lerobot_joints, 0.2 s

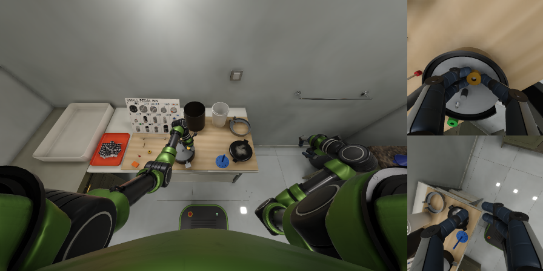R joints 55 4 130 50 -100 118, 403 -499 1216, 32 -15 -94, -87 -45 -22, 24, tips 0 -21 145, 12 20 146, -12 20 146. L joints -8 24 56 28 -103 52, 554 108 922, 4 4 -100, -73 -68 -6, 15, tips 0 17 144, 12 -15 145, -12 -16 146. Torso joints 830. Base. Head 0 58. Camera 102 -1 1822, 53 0 -85, 0 -100 0
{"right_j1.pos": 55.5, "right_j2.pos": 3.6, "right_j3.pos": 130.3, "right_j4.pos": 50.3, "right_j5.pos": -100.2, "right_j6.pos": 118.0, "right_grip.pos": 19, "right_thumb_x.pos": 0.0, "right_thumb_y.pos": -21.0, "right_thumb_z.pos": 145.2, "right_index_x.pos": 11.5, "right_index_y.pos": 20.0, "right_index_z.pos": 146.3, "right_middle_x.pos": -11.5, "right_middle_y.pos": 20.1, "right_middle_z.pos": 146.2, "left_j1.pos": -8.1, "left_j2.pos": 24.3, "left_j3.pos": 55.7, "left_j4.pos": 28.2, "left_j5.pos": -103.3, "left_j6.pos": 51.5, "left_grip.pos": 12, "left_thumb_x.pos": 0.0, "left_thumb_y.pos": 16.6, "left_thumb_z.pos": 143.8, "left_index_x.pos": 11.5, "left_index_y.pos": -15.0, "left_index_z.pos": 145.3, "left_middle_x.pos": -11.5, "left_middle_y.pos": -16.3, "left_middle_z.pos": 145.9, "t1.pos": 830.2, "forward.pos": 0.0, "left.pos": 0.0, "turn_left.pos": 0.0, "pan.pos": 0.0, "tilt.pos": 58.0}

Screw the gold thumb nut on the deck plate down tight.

{"right_j1.pos": 55.5, "right_j2.pos": 3.6, "right_j3.pos": 130.2, "right_j4.pos": 50.3, "right_j5.pos": -100.1, "right_j6.pos": 118.0, "right_grip.pos": 20, "right_thumb_x.pos": 0.0, "right_thumb_y.pos": -21.2, "right_thumb_z.pos": 145.0, "right_index_x.pos": 11.5, "right_index_y.pos": 20.4, "right_index_z.pos": 146.2, "right_middle_x.pos": -11.5, "right_middle_y.pos": 19.9, "right_middle_z.pos": 146.2, "left_j1.pos": -10.7, "left_j2.pos": 28.7, "left_j3.pos": 48.8, "left_j4.pos": 14.8, "left_j5.pos": -111.4, "left_j6.pos": 25.1, "left_grip.pos": 0, "left_thumb_x.pos": 0.0, "left_thumb_y.pos": -11.9, "left_thumb_z.pos": 128.4, "left_index_x.pos": 11.5, "left_index_y.pos": 4.9, "left_index_z.pos": 135.7, "left_middle_x.pos": -11.5, "left_middle_y.pos": 5.8, "left_middle_z.pos": 135.9, "t1.pos": 830.2, "forward.pos": 0.0, "left.pos": 0.1, "turn_left.pos": 0.0, "pan.pos": 0.0, "tilt.pos": 58.0}
